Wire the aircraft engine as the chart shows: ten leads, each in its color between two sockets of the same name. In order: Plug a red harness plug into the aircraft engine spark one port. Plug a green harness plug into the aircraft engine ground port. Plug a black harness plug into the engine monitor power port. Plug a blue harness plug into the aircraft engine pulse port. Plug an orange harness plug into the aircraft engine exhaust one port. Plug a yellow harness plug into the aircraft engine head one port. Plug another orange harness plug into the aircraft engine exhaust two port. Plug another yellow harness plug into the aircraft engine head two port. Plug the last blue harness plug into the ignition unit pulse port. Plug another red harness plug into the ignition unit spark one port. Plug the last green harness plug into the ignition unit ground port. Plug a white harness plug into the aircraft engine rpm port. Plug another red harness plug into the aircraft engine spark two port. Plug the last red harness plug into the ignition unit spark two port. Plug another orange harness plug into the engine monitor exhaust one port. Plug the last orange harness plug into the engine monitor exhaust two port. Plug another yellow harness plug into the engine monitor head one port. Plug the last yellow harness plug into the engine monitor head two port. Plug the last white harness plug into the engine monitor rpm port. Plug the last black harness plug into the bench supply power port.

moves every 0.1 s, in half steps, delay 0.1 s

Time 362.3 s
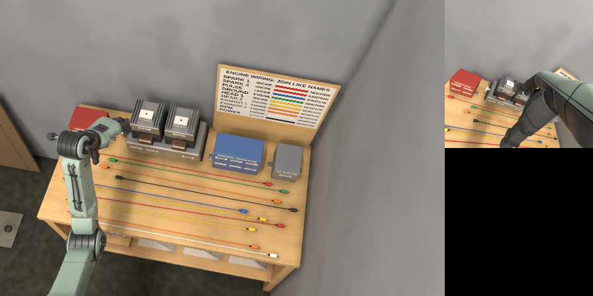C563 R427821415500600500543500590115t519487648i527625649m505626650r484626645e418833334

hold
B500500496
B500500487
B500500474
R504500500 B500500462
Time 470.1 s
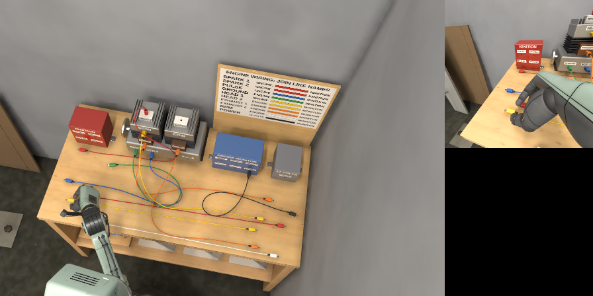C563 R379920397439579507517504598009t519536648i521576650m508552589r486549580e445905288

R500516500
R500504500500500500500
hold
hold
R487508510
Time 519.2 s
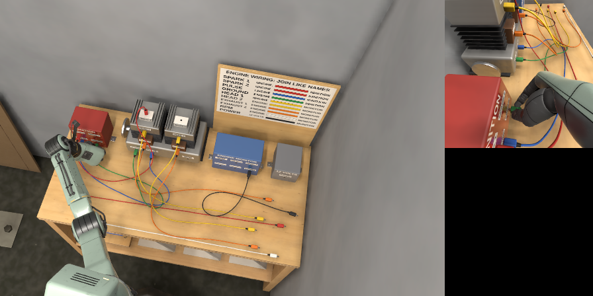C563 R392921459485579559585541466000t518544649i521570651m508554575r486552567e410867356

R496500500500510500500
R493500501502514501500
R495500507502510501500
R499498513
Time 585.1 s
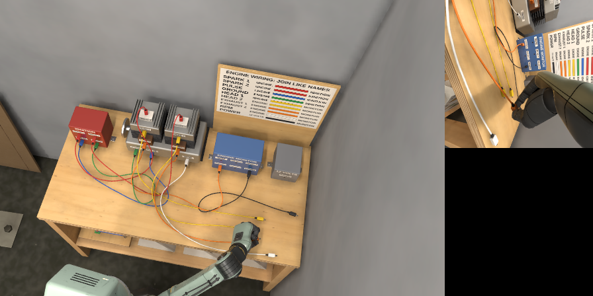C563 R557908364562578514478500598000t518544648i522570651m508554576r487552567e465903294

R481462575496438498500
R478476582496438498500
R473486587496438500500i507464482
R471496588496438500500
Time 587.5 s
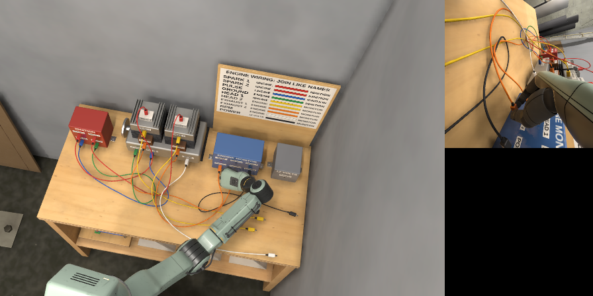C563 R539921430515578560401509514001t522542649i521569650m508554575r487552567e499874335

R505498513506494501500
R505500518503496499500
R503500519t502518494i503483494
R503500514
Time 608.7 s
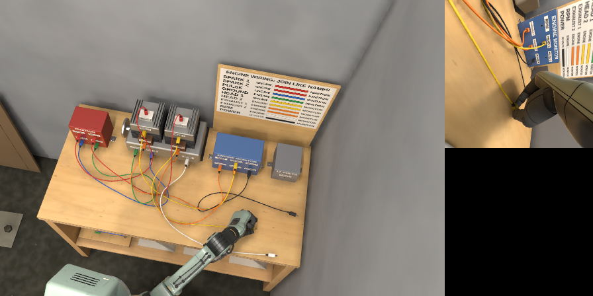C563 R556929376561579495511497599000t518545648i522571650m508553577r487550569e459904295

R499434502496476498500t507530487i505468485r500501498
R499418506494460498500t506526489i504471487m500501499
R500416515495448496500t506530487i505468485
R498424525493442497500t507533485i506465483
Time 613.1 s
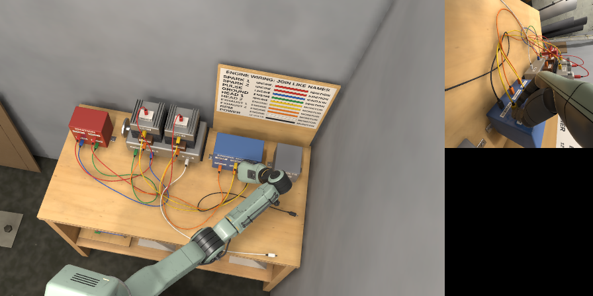C563 R556907432521577560402517513000t520545648i521571650m508554576r487552567e510859341

R502500520
R503502519
R503500519
hold
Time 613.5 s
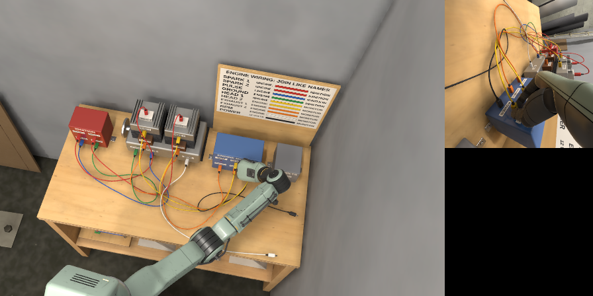C563 R556907433522577560402517514000t521545648i521571650m508554576r487552567e510858342

R502500512
R499500502
R500500500
R499500502
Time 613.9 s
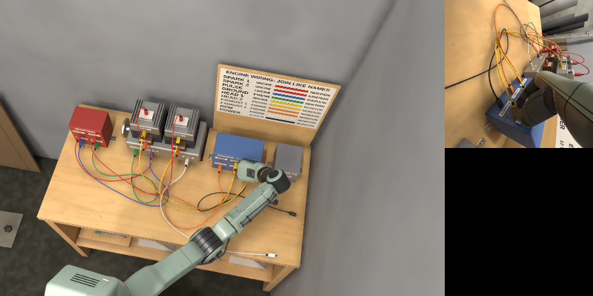C563 R556907433522577561402517514000t521545648i521571650m508554576r487552567e509860341

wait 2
R498500504t502523491i504477491
Rt501506498i501494498
Rt500499500i500501500
hold
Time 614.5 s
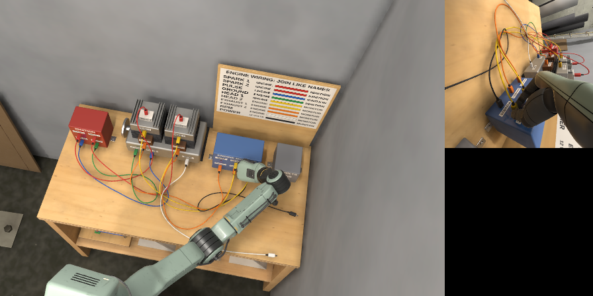C563 R556907433522576561402517514000t521543648i521572650m508554576r487552567e509860341

hold
Rt500499500i500500499
Rt500497500i500503500
Rt499493500i499505500m500498504r500498504
Rt498493500m500499504r500498506
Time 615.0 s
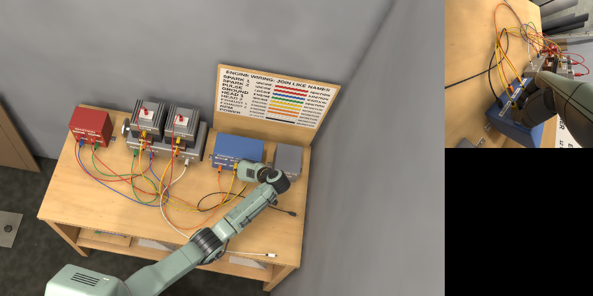C563 R556907433522576561402517514004t522541648i521575650m508554576r487552567e509860341

Rt497493500i499501500m500500506r500499506
Ri500499500m500500504r500499507
Rt497496501m500497506r500499506
R499496497t497497501m500498505r500498504
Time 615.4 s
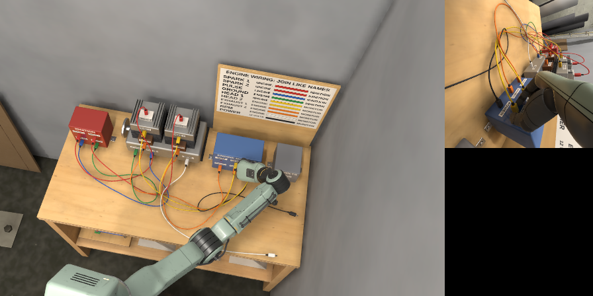C563 R555907433522576561402517514010t521536648i521577650m508553583r487550576e509860341

R495484482i500499500m500499504r500499502
R492472464500502500500t497499500
R492466448502506501500t500502500m499501502
R491464440501510503500t501503500
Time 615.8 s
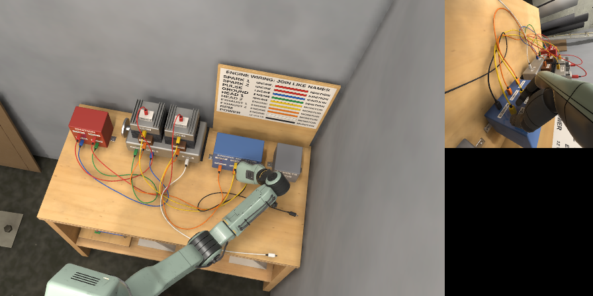C563 R554903428523576561403517515011t518533649i521576650m508551587r487548579e507867336

R499470432501520503500m500501502
R512482427503534503500
R520492419504546506500
R524498414506554507500
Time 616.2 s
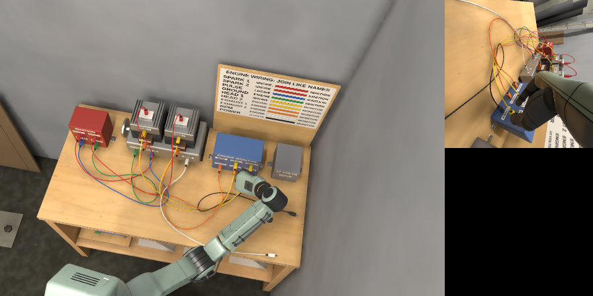C563 R556897412534575556408515535009t519536649i521576650m508552589r487548579e501880324

R528500410507558505500
R529504408507560505500
R528508410507560505500
R530514411507560505500
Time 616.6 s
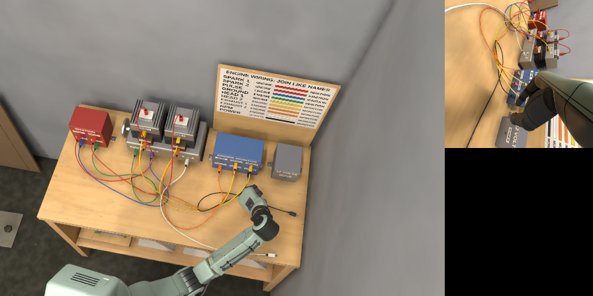C563 R563897391552575540432509573009t519536649i521576650m508552589r487548579e490891310

R533520410507560505500
R533528410507560505500
R532538411507560505500
R532546411505560504500
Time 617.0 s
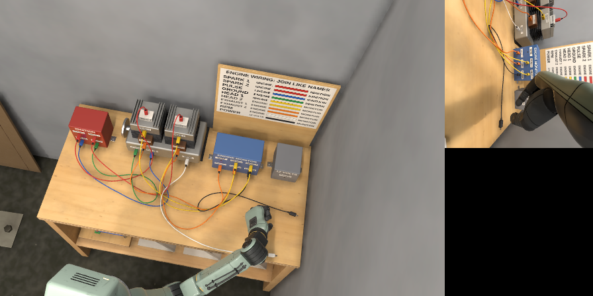C563 R570902370562576518471501596009t519536649i521576650m508552589r487548579e479898299

R531552413505558504500
R528558425503550503500
R523562442501538503500
R512556468502522501500
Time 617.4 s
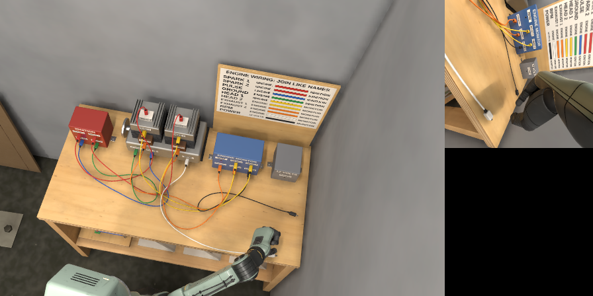C563 R577914352561579495511498599009t519536649i521576650m508552589r487548579e469902294

R503544488500510500500
R501524498
hold
hold
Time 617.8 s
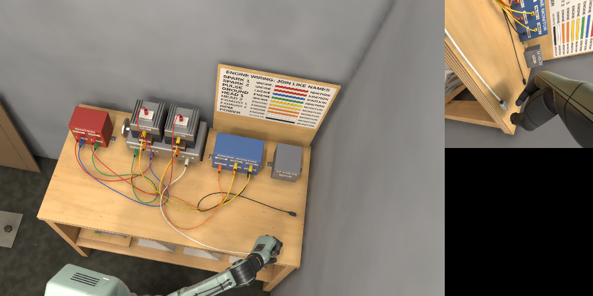C563 R578922349560579491518497598009t519536649i521576650m508552589r487548579e466902293

hold
R495508502499490497500
R492516503499482497500
R493524501500482500500
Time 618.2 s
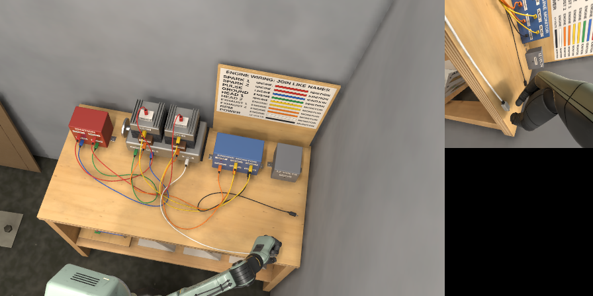C563 R577924349562578495511498599009t519536649i521576650m508552589r487548579e466903292

R495528502500484500500
R497528501
R500522500
hold
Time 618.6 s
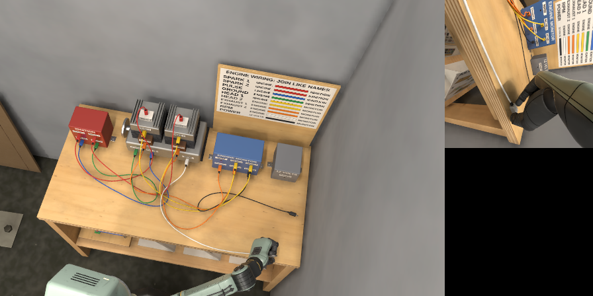C563 R576929350562578499504497600009t519536649i521576650m508552589r487548579e465903291

R498504499t501501500
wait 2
Ri500496500
Ri501494500
R500504500i501494500
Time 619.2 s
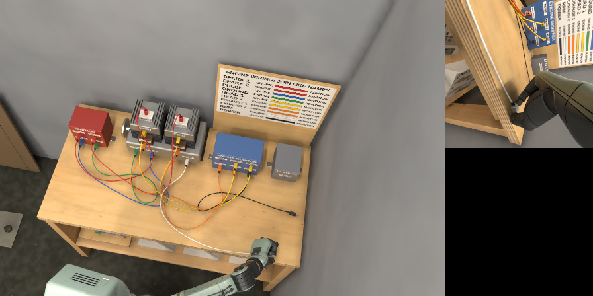C563 R576929350562578500504497600009t519536649i521575651m508552589r487548579e465903291

Ri501492499
Ri501491499
Ri501491499
Ri501491499
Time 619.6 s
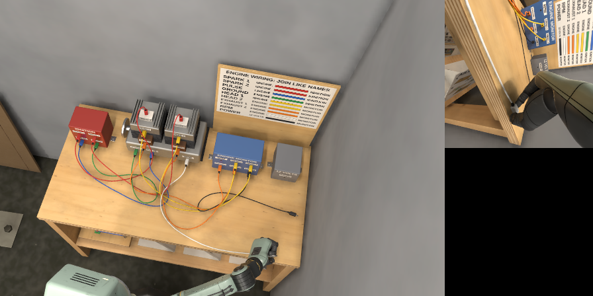C563 R576929350563578500504497600007t520535649i521571651m508552589r487548579e465903291

Rt501510498i502490497
Rt502523493i504478490m500500497r500500497
Rt504535486i507468483m500499496
Rt504538484i507468482m500500496r500500496
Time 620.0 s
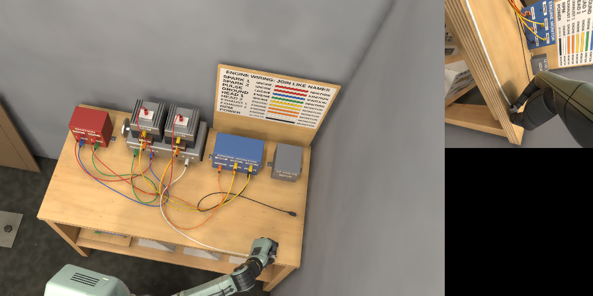C563 R576929349563578500504497600002t520537649i522564650m508552588r487549578e465903291

Rt504538484m500500496r500500497
Rm500500496r500500497
Rt507537485m500500496r500500497
Rm500500496r500501497
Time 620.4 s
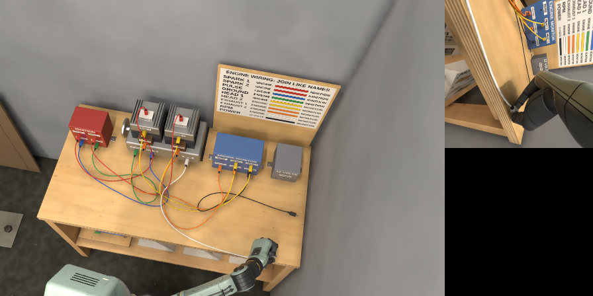C563 R576929349562578500504497600000t517538648i522564649m508552582r487549573e465903291

Rm500500496r500501497
R499494502499498502500
R499472502499494502500i507469483m500501497r500501497
R499440502502486501500t508534486i506471485
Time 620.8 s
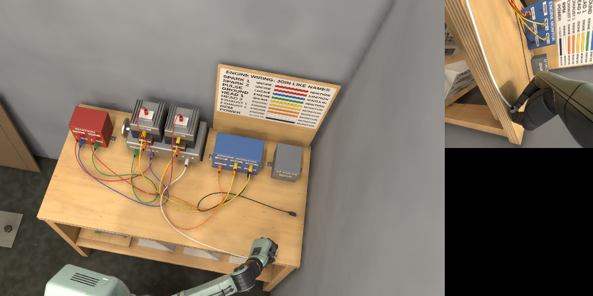C563 R576928350562579500503498600001t517538648i522564649m508552578r487550570e466903291

R496416505503474503500t508528490i505476489m500501498r500501498
R490402518503460503500t508532488i505473487m500501499r500502499
R483400539503452503500t508535486i506469485
R472408560504448506500t508536485i506468483
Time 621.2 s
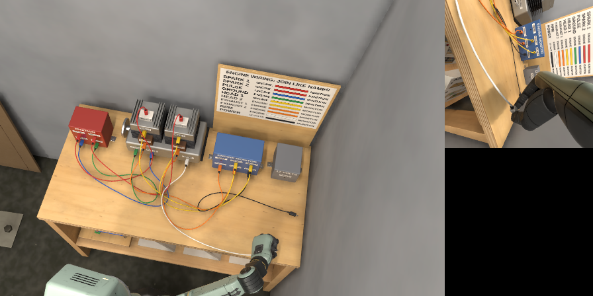C563 R574909353559579516479495598001t518539648i522565650m508554576r487552567e479899294

R462420577504448506500i506467482
R456430586505448504500
R455438589505450504500t509536485
R451444592504450506500
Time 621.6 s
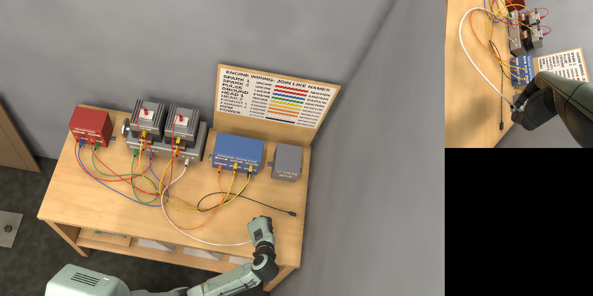C563 R565892371546579540444492582001t518539648i523565650m508554575r487552567e493892302

R444452594504452506500
R438466593505454504500
R431484594505458504500
R425506587503462503500
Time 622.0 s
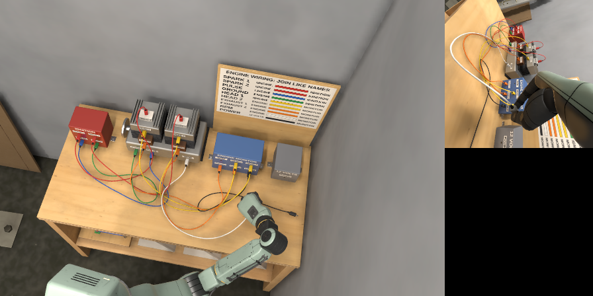C563 R552883392527579555419488557001t518539648i523565650m508554575r487552567e500884314

R420530579503462503500
R419548567505464504500
R419564556505466504500
R429572554503468503500
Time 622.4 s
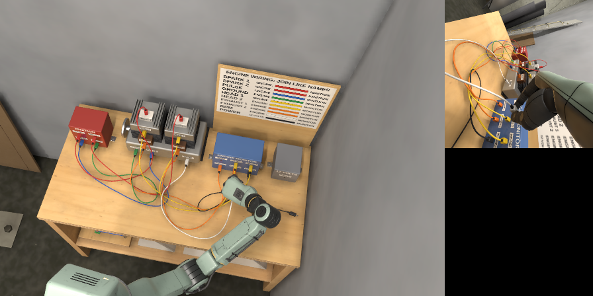C563 R533891409508578561406485532001t518539648i523565650m508554575r487552567e495884322

R443574560501474503500
R466562564502482501500
R491542561t510536484i506468483
R505522550
